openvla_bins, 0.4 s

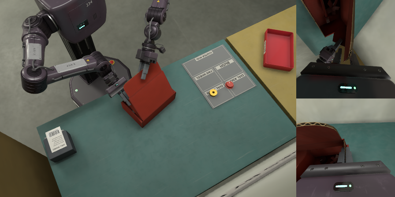R -90 20 1244, 61 78 10, -75 62 -23, 2. L -31 -106 1201, -25 95 16, 55 28 -78, 24. Base. Camera 2078, -2 -42 -91

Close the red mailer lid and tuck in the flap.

128 128 128 128 128 128 0 128 128 128 128 128 128 28 128 128 128
